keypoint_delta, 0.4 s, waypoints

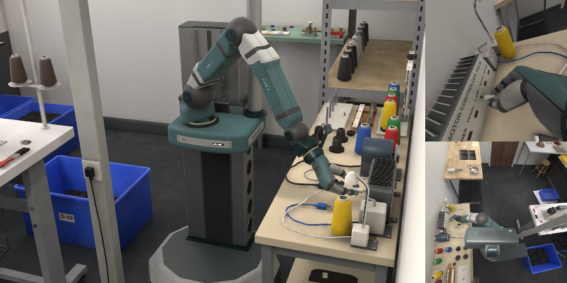R 380 789 1389, 88 47 -9, -31 41 -86, 2, tips 16 35 124, 16 59 126, 6 45 62. Base. Camera 1612, -2 41 91, 100 4 0

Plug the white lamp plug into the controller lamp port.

R507500498499501497502497504t502509498i501491497m500500500
